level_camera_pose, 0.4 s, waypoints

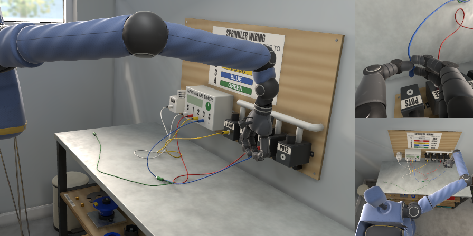R 299 498 1327, -2 98 22, -37 -21 91, 0, tips 0 -13 158, 15 3 160, -15 11 160. Base. Camera 1583, 2 27 96, 100 -6 0
R575625582498598522463479591000t500500500i500500500m500500500 B500500500

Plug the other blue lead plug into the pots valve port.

R586628583498598521461480590000t500517489i500487491m500485492
